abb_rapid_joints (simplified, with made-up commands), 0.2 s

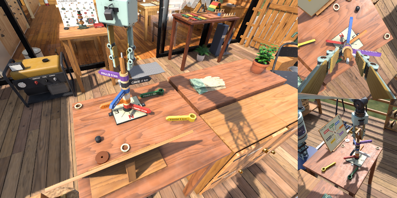R joints 0 43 81 1 57 44, 920 6 306, 0 1 -100, 70 71 1, 56. Torso joints 148. Base. Camera 350 144 617, 66 -32 -68, -41 -91 3
MoveAbsJ [-0.1,42.6,80.6,0.8,57.0,44.4], v10, fine, tool0;
g_MoveTo 55.9;
Set_torso [148.4];
Set_base [0.0,0.0,0.0];

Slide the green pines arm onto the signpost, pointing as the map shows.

MoveAbsJ [0.2,41.7,77.7,0.6,61.0,48.0], v200, fine, tool0;
Set_base [0.0,0.1,0.0];
